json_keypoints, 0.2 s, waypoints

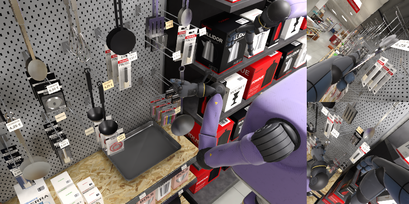R 347 48 1709, 0 0 -100, 100 0 0, 83, tips 17 -11 104, 26 92 107, 7 92 107. L 508 261 1542, 98 22 -1, 22 -98 -5, 0, tips 58 -82 68, 26 -20 52, 7 -20 52. Camera -182 889 2250, 59 -46 -66, -61 -79 0
{"right": {"points": [347.7, 48.0, 1829.2, 296.1, 48.0, 1709.3, 398.7, 48.0, 1709.1], "thumb": [16.7, -10.8, 104.2], "index": [26.3, 91.7, 106.6], "middle": [7.2, 91.7, 106.6]}, "left": {"points": [390.7, 234.7, 1543.2, 510.0, 251.0, 1541.2, 505.7, 270.5, 1542.1], "thumb": [58.5, -81.7, 67.5], "index": [26.3, -20.0, 52.2], "middle": [7.2, -20.0, 52.2]}}

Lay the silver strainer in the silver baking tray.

{"right": {"points": [346.9, 48.4, 1829.4, 295.5, 48.5, 1709.4, 398.1, 48.4, 1709.3]}, "left": {"points": [381.5, 247.3, 1537.8, 501.5, 253.7, 1531.4, 499.0, 273.2, 1534.7], "thumb": [58.8, -81.4, 67.6], "index": [26.3, -24.0, 49.3], "middle": [7.2, -23.0, 45.3]}}
